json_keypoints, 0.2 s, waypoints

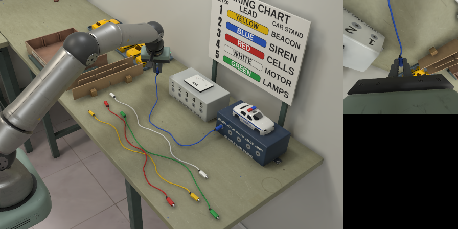R 729 175 102, 26 28 -92, -73 68 0, 12. Camera -21 -924 919, 47 63 -62, 80 -60 0
{"arm": {"points": [698.1, 141.8, 213.2, 740.8, 164.7, 102.3, 717.6, 186.1, 102.3]}}

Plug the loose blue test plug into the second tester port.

{"arm": {"points": [681.4, 116.4, 216.6, 723.0, 135.7, 105.3, 710.8, 151.5, 105.3]}}
